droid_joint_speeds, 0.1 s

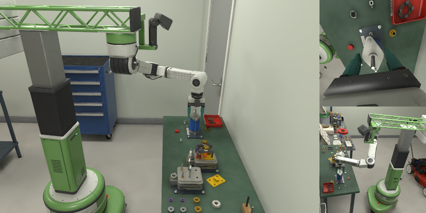R joints -85 69 94 102 -69 -90 64, 701 213 126, -1 0 -100, 99 14 -1, 69. Torso joints 557. Base. Camera 694 -1088 807, -15 89 -44, 99 17 0

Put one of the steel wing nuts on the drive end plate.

[-0.10, 0.14, -0.16, -0.11, -0.16, -0.08, 0.25, 0.62, -0.001, 0.000, 0.000, 0.00]
